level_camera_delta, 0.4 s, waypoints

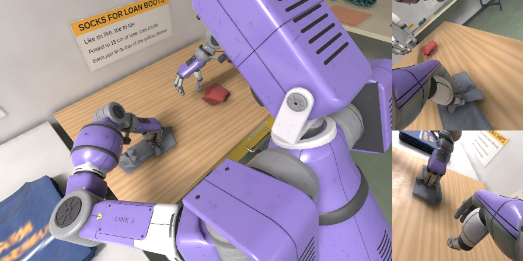R -41 530 675, 0 100 0, -97 0 -23, 42, tips 15 18 124, 21 75 125, 4 75 125, -12 76 122. L -171 627 489, 0 100 0, -80 0 -59, 0, tips 15 -38 126, 20 -54 126, 4 -52 127, -13 -47 121. Base. Camera 1477, -2 75 66, 100 3 0

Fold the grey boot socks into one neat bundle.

R500500500500500500501t500500500i500500500m500500500r500500500 L492489495500500500501t501481494i499510496m500507497r500500500
